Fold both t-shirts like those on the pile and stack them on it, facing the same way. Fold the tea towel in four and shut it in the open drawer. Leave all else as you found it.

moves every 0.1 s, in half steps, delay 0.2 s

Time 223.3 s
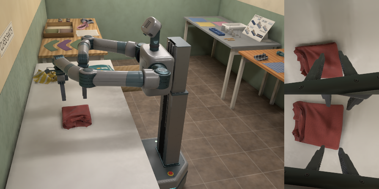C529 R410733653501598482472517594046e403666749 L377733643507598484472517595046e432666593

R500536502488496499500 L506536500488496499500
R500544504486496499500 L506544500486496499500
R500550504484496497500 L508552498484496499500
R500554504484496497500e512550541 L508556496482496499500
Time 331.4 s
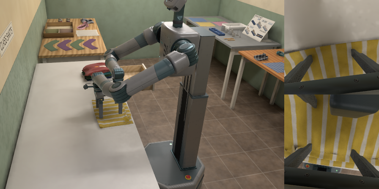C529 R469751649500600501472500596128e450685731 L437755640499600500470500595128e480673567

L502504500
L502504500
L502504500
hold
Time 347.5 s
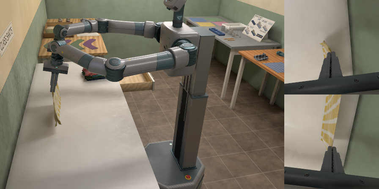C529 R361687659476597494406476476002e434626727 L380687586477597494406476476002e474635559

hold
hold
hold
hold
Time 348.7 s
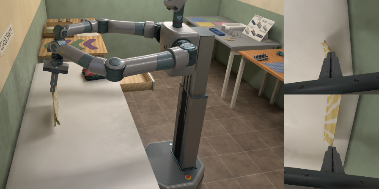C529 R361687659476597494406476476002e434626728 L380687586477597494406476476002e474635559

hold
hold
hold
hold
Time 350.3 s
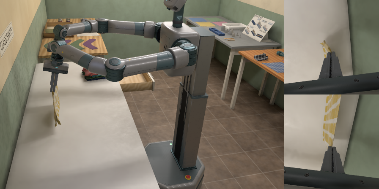C529 R361687659476597494406476476002e434626728 L380687586477597494406476476002e474635559

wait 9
R506522502 L506522502
R508546502500500500500 L510548503500500502500e504528496
R514564503 L516564505e509538490
R518562503e500532506 L520562505e511536487
R530552506e503526518 L532550508
R543538511500500498500e503520524 L543540511502500498500
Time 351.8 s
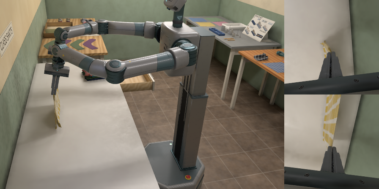C529 R362693660477597494406476476002e434629728 L381693586477597494406476476002e475639557

R559528515500500496500e504516534 L557528515502500496500
R569524518500500494500 L569524518
R577520518 L575520518500500496500
R579520519500500496500 L579520519500500496500
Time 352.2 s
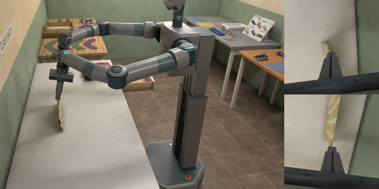C529 R368701661477597494406476476002e435632734 L387701588477597494406476476002e478644552

R579522521 L581522519
R577524520 L579524521
R577526520 L577526518
R579526521 L577528520
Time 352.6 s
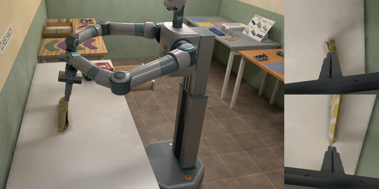C529 R379704664479598494405478476002e436635743 L397704591478597494406478476002e483649546

R579528519e510514533 L577528518
R577528518e510512531 L577528518
R573528518500500498500 L575528518
R573530518 L573532518
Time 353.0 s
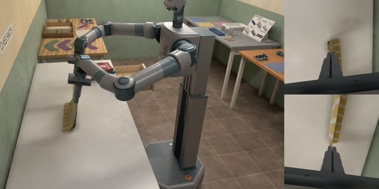C529 R391709667479598494405478476002e439637750 L410709594479598494406478476002e488653540

R569532518 L569532518
R567532518500500502500 L565532518
R565530516 L565532516500500502500
R563532516500500504500 L563532516500500504500
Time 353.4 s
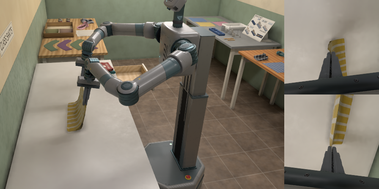C529 R405714670480598494405479476002e441640756 L423714597479598494406478476002e492658537

R561532514498500506500 L561534516500500506500
R559534513498500508500 L559534515500500508500
R559536515498500508500 L559536515498500508500e523526487
R557536515498500508500e511522515 L557536515497500510500
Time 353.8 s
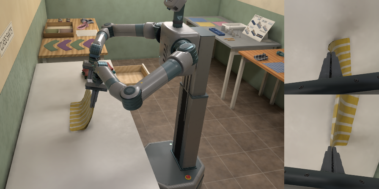C529 R415720673477597494406477476002e443643760 L433720600477597494406476476002e497663534

R557536513497500510500e511524515 L555536515497500510500
R555536513497500510500 L555538513497500510500
R553538511497500510500 L553538511497500510500
R551540513497500510500 L551540511498500508500
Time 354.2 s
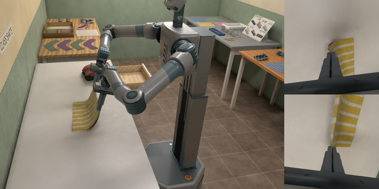C529 R424726676473596493407472476002e445648764 L443727603472596493407471476002e501667532

R549540511497500510500 L549540513498500508500
R549540511497500510500 L547542513498500508500
R547542511498500508500 L547542513497500510500
R545542511497500510500 L545542511497500510500
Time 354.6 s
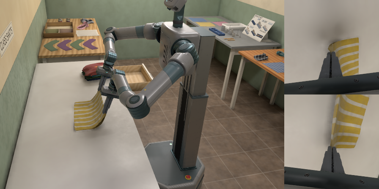C529 R432732677468594492409467477002e447654766 L450732604468594492409466476002e505673532

R545544511497500510500 L545544511497500510500
R543546513497500510500 L543546511497500510500
R543548511497500510500 L541548510497500510500
R541548510497500510500 L541548510497500510500
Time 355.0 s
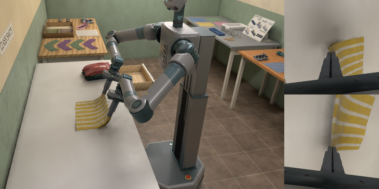C529 R440740679462592490411461477002e450661767 L458741606462592490411461477002e509680532

R540548508497500510500 L539548510497500510500
R538546508497500510500 L537546510497500510500
R528532506 L526534507
R516518503
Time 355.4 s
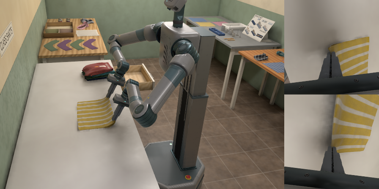C529 R447749681457590489413456478002e454670768 L465749608457590489413456477002e514687533

hold
hold
hold
hold
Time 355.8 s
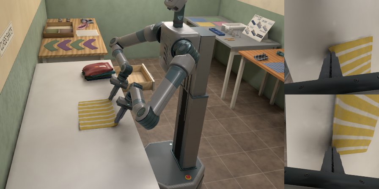C529 R450753682455588488414453478002e456674769 L468753609455588488415453478002e517691534

R502498500500500498510 L506498500500500498510
R504498502502500496500 L506498500502500496500
R504498502502500494500e492488496 L508498498502500494500
R506500502502500494506e490486495 L508500498502500492506
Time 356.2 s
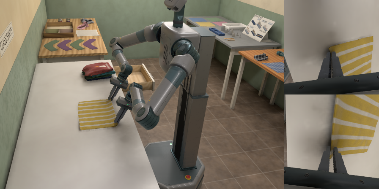C529 R450753682455589488414454478012e456674769 L468753609455589488414454478012e517691534

R506500500502500494500e492490496 L508500498502500492500
R506500502502500492500 L508498500502500492500
R512498503503500486500 L514498503503500486500
R522498505505500480500 L522498505505500480500
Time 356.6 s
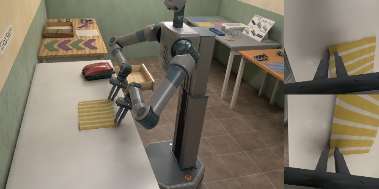C529 R451754682459590489412457477018e455672768 L469754609459591490412458477018e517690534

R530498508505500476500 L528498506505500476500
R532498508507500474500 L532498508507500474500
R532498508507500474500 L534498508507500474500
R532498508507500474503 L534500508507500474503e488484497
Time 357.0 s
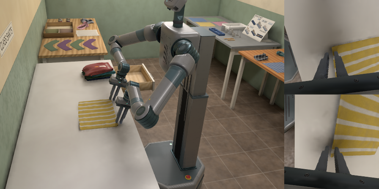C529 R454754683469595492408468476018e454670768 L473754610469595492408468476018e516688533

R534498508508500472500 L534500508507500474500
R532494508506500472504 L532494508505500474505
R526472505505500476500 L526472505505500476500
R520450505505500480505 L520448505505502478505
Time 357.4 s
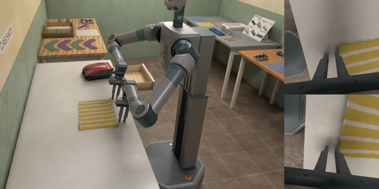C529 R459754684484599496405483475025e453668768 L478754611483599496405483475025e514686533

R518432503505500482500 L516432505505502480500
R514428501505502482500e480450495 L510428505505504482500
R509440490503516488500e481464487 L488442507503516488500
R501458478502532492500 L459458512500530494500
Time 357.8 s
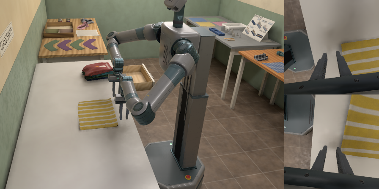C529 R462747685494600498403494475030e451662768 L481747612494600499403494475030e511682532

R498472470500542496500 L437472514498542498500
R494478466500548498503 L429476518498548502503
R494480466500548500500 L427478518498548502500
R494480464500550502500 L429478520498548502503
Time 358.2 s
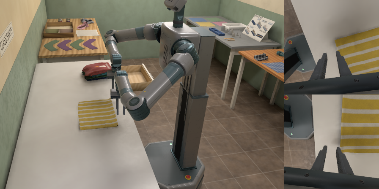C529 R462739682500600500400500492030e448658765 L474739614500600500400500492030e504676534

R496480464500550502500 L427478518498548502500
R496480464500550500500 L427478518498550502500
R496480464500548500500 L427478516498550504500
R494480464500548500503 L429480518498550504500
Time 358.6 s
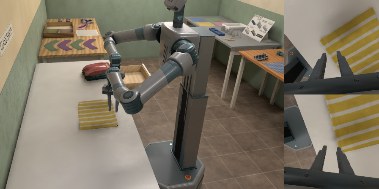C529 R461736676499600500402499521033e446660759 L462736617499600499402499520034e496671539

R494480464500548500500 L427480518498548504500
R494478464500550500500 L427478518498548502503
R494478464500550500500e488498465 L427478518498548502500
R494478464500550500500 L427478518498550502500
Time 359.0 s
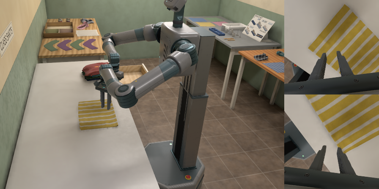C529 R460733670500600500410500544036e444661753 L451733619497600498410499544034e489665544

R494480464500548500500 L427478518498550504500
R496480464500548500503 L427478518498550504500
R494480464498548502500 L429478518498548502500
R494480464498548502500 L427478518498548502503
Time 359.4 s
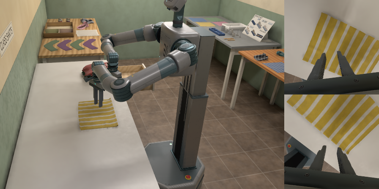C529 R458729664500600501429500570038e442661747 L437729623496600498429499570037e483660550

R494480464500548500500 L427478518498548502500
R496478464500550500500 L427478518498550504500
R496478464500550500500 L427478518498550504500
R496480466500546500500 L433480516500546504500
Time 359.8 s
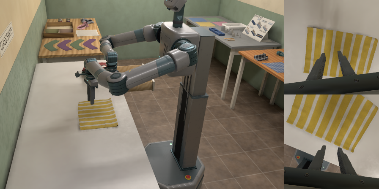C529 R457726658500600500451500587039e441662741 L424726626495600498451500587040e478655557

R497486476500532500500 L451484513500534502500
hold
hold
hold
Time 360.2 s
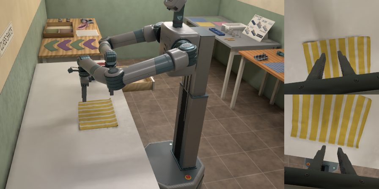C529 R456723653500600500474500596039e440663735 L414723628494600498474500597040e474651564

hold
hold
R502518496 L500516502
R503538490 L498538506
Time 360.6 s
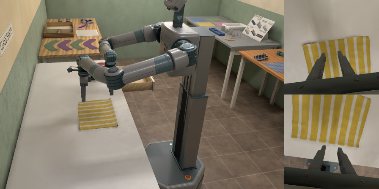C529 R456723652500600500475500597039e440663735 L413723628493600498475500597040e473651565

R503560486500502500500 L497560510500500498500
R501574482 L495576512
R503586480 L493586514500500498500
R503592480498500502500e517546485 L493592514e500546540
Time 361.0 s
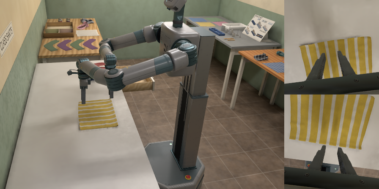C529 R456730651500600500475500597039e441666734 L412730629494600499475500597040e473654567

R503592480 L493592514500500498500
R503588480 L493586514
R503576482 L493576512
R503564486 L495564510500500500500
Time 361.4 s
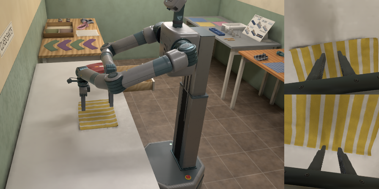C529 R456743648500600500475500597039e444674732 L411743631495600499475500597040e473661572

R500540492 L498540506
hold
hold
L502500500
